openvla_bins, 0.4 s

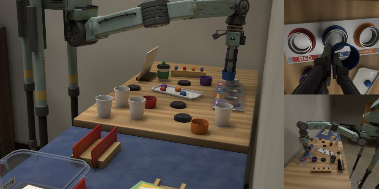R 356 -106 1521, -8 98 19, -31 16 -94, 1. Base. Camera 445, 3 -95 -30

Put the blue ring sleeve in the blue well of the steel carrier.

135 140 134 127 126 128 1 128 128 128
